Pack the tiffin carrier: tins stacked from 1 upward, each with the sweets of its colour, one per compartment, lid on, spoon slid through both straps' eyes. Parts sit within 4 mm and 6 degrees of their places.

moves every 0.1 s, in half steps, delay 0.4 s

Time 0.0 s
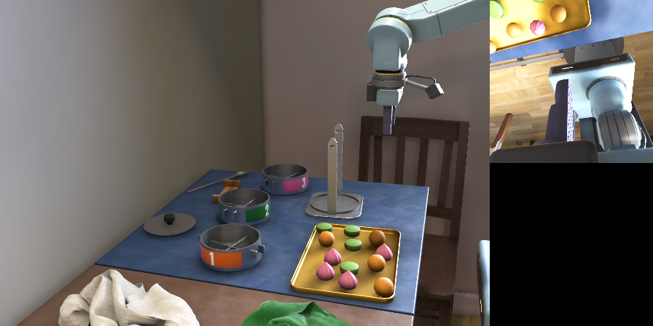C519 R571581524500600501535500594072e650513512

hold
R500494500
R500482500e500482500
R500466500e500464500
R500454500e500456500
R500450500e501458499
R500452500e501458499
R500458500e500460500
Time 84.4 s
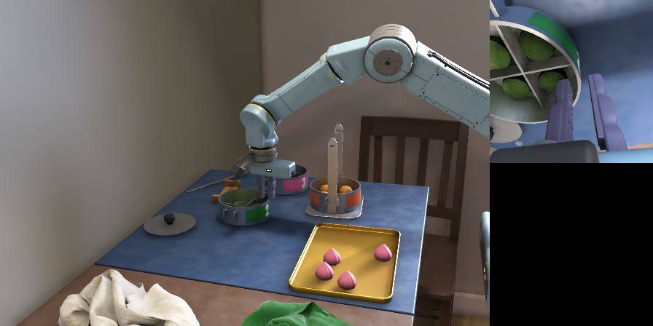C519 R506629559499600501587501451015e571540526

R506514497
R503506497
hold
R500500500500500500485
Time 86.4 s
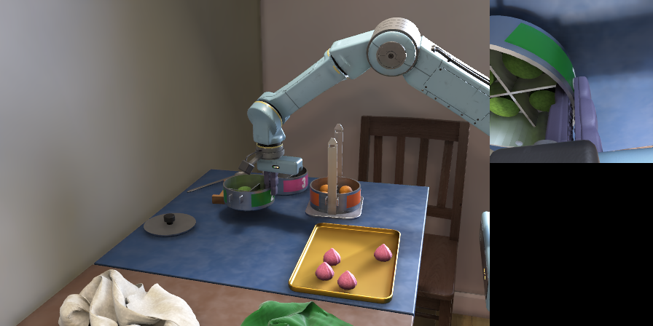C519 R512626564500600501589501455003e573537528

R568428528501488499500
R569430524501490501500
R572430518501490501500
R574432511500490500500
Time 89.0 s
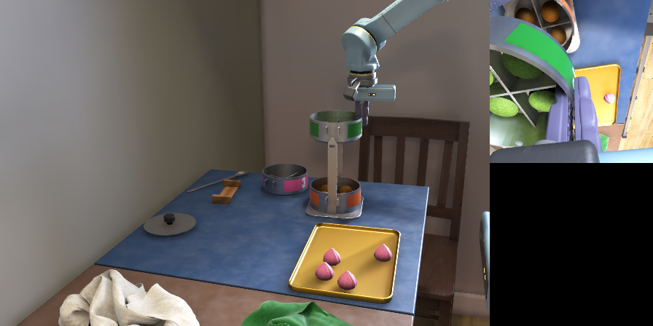C519 R568590572499600501596501474003e623500526

R500574500
R500564500
R500548500
R500532500
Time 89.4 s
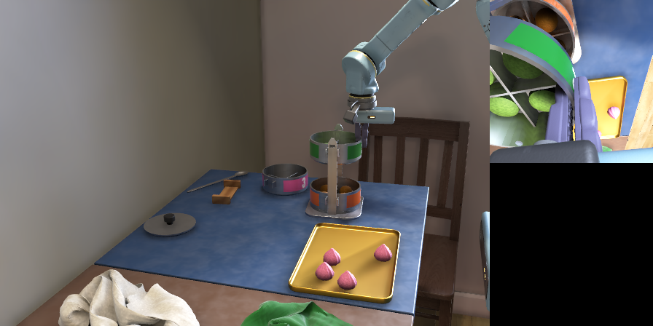C519 R568603572499600501596501474003e615503529

R500522500
R500512500
R500506500500500500510
R500502500500500500506
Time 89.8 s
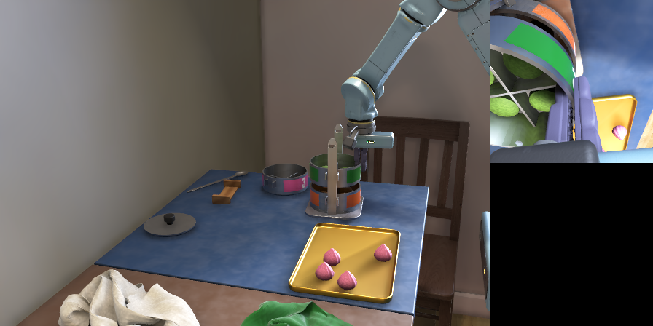C519 R567619572499600501596501474003e607508533

hold
hold
hold
hold
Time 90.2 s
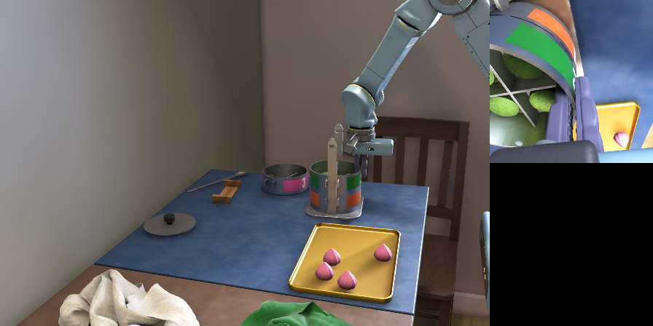C519 R567623572499600501596501474004e605510534

R499490501
R497480500
R497468500
R493462496
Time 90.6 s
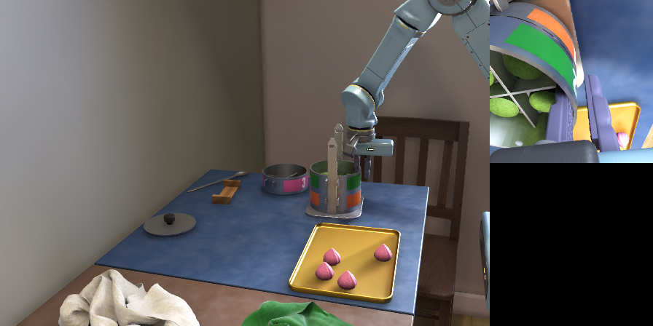C519 R567623572499600501596501474012e605510534

R484472459
R474490421500498500533
R468504398
R468512396500498500500
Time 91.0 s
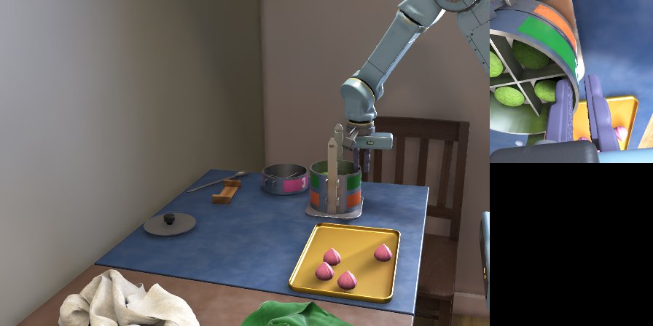C519 R567618572499600501596501474012e607508533

R468516396
R468520396500498500500
R468522396
R468522398500498500500
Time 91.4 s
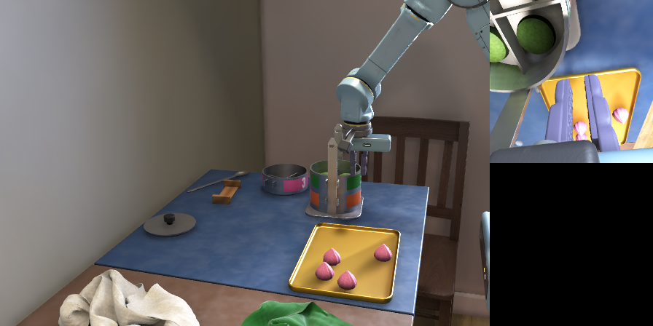C519 R561616555499600501597501475012e608506524

R468520398499496499500
R470522400
R470524397500498500500
R468522398
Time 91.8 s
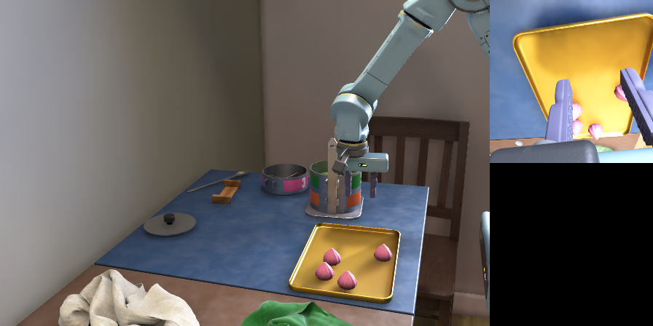C519 R554620531499600501597501476045e605507513

R468522398499498501500e477524452
R470524400e479528453
R470524400500498500500e477532446
R471522404500496500500
